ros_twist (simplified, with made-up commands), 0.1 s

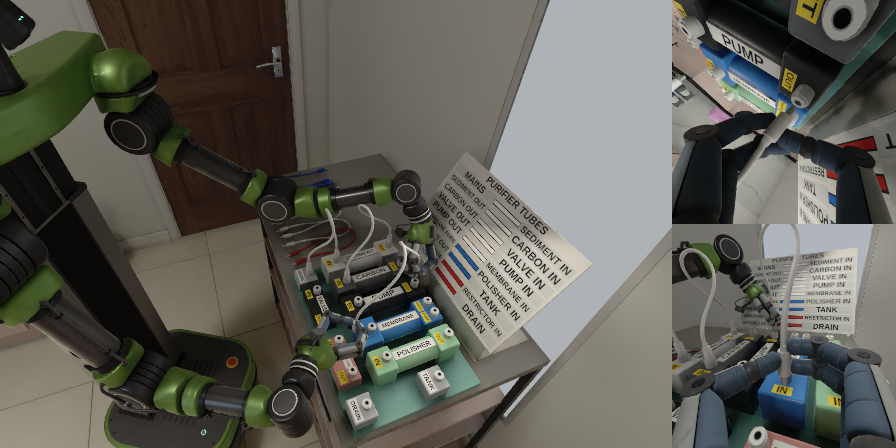R 663 -35 1000, 67 75 2, 74 -66 6, 5, tips 0 -11 126, 12 11 131, -12 12 131. L 799 147 969, 8 -74 -67, 70 52 -49, 0, tips 0 2 124, 12 -16 135, -12 2 126. Base. Camera 696 -499 1757, -13 70 -70, 98 19 1

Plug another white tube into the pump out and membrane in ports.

right_twist: {linear: {x: 0.000, y: 0.000, z: 0.000}, angular: {x: 0.00, y: 0.00, z: 0.00}}
right_gripper: {position: 0.000}
right_thumb: {thumb_x: 0.000, thumb_y: 0.000, thumb_z: 0.000}
right_index: {index_x: 0.000, index_y: 0.000, index_z: 0.000}
right_middle: {middle_x: 0.000, middle_y: 0.000, middle_z: 0.000}
left_twist: {linear: {x: 0.000, y: 0.000, z: 0.000}, angular: {x: 0.00, y: 0.00, z: 0.00}}
left_gripper: {position: 0.000}
left_thumb: {thumb_x: 0.000, thumb_y: 0.000, thumb_z: 0.000}
left_index: {index_x: 0.000, index_y: 0.000, index_z: 0.000}
left_middle: {middle_x: 0.000, middle_y: 0.000, middle_z: 0.000}
cmd_vel: {linear: {x: 0.000, y: 0.000}, angular: {z: 0.00}}
